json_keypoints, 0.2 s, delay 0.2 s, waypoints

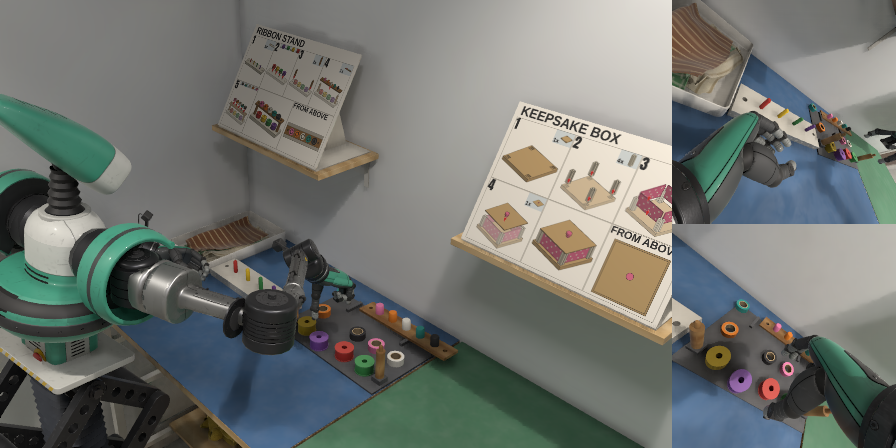R 500 -327 145, 0 1 -100, 99 -12 0, 84, tips 15 -2 125, 24 96 125, 6 100 125, -9 40 66, -21 39 59. L 460 106 90, -6 -97 -24, -96 -1 26, 22, tips 15 -28 124, 21 -66 126, 4 -66 125, -13 -66 122, -27 -68 109. Base. Camera -641 -1279 1165, 68 56 -47, 64 -77 1
{"right": {"points": [500.0, -328.0, 265.4, 448.6, -320.4, 145.2, 552.2, -332.8, 145.5], "thumb": [15.2, -1.7, 124.7], "index": [23.9, 95.5, 125.4], "middle": [6.0, 99.8, 125.3], "ring": [-9.5, 40.1, 66.0], "little": [-21.0, 38.8, 59.5]}, "left": {"points": [467.0, 222.4, 119.1, 439.6, 106.1, 95.6, 480.2, 106.4, 84.4], "thumb": [15.0, -28.4, 123.9], "index": [21.0, -65.5, 125.8], "middle": [4.0, -65.6, 125.0], "ring": [-12.7, -66.0, 121.7], "little": [-27.3, -67.9, 109.2]}, "base": [0.0, 0.0, 0.000]}

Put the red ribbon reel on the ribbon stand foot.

{"right": {"points": [511.7, -359.8, 221.6, 468.2, -353.1, 101.4, 556.3, -363.7, 101.7], "thumb": [15.1, 5.1, 124.2], "index": [23.9, 89.1, 125.5], "middle": [6.0, 88.5, 125.2], "little": [-20.9, 38.4, 60.2]}, "left": {"points": [466.8, 221.3, 118.6, 439.3, 105.0, 95.0, 480.1, 105.3, 83.9], "index": [21.2, -65.3, 125.2], "middle": [3.9, -66.4, 125.4], "little": [-27.2, -68.1, 109.3]}, "base": [0.0, 0.1, -0.001]}
